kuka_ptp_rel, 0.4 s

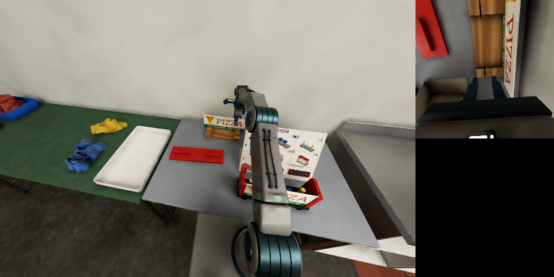R joints -1 63 8 46 -7 71 -80, 761 51 164, 2 1 -100, 100 -6 2, 30. Torso joints 591. Base. Camera 3 159 782, 68 8 -73, 11 -99 0

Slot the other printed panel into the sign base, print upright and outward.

PTP_REL {A1 0.00, A2 0.09, A3 0.00, A4 -0.14, A5 0.00, A6 0.07, A7 -0.01}
SET_base({forward 38.8, left 0.0, turn_left -0.05})
